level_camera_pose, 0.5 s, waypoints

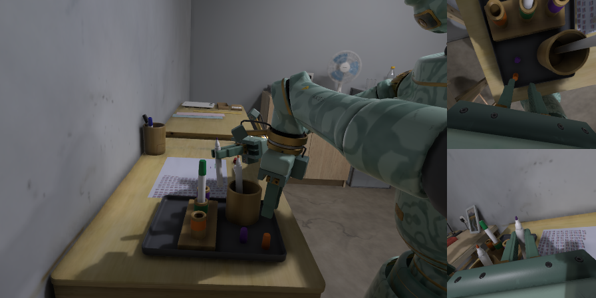R 1 239 665, -86 9 -50, -48 18 86, 14. L 107 270 469, -8 100 4, 43 0 90, 29. Base. Camera 358, 2 32 95, 100 -6 0
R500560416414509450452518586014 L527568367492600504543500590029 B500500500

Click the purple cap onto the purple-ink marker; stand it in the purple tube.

R501559413415505447447500585000 L515572367492600504543500590029
